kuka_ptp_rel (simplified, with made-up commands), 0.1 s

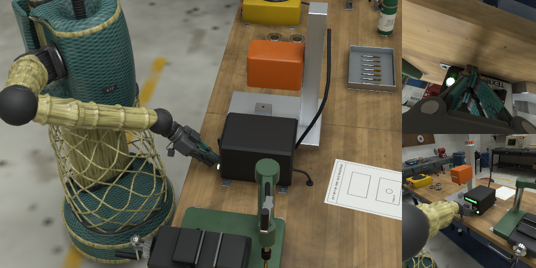R joints 118 23 56 122 -137 -36 87, 685 138 38, 53 52 -67, -70 71 0, 0. Torso joints 557. Camera 1896 -609 1476, -63 37 -68, 55 84 -5

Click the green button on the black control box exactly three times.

PTP_REL {A1 0.05, A2 0.60, A3 0.02, A4 0.86, A5 -0.38, A6 -0.38, A7 0.18}
GRIP(0.4)
